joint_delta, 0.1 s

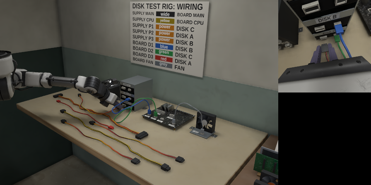R joints -67 79 100 120 -34 -67 111, 804 46 28, 71 5 -70, 7 -100 0, 24. Torso joints 655. Base. Camera 29 -907 549, 66 67 -34, 71 -70 0

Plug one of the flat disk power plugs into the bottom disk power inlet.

R505501500492502506505477 B500500500
